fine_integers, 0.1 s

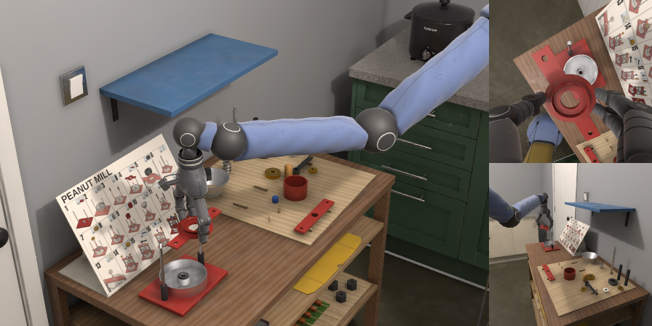R 1037 -218 1022, -1 0 -100, 10 -100 0, 82, tips 0 -54 177, 15 50 178, -15 51 178. Base. Camera 1410 1324 2129, -27 -82 -51, -95 32 -1
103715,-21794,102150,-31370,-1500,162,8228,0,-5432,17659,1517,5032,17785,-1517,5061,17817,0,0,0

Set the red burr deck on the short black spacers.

104286,-22323,102281,-31345,-1477,109,6733,0,-3067,17371,1517,3159,17579,-1517,3135,17614,9,6,5
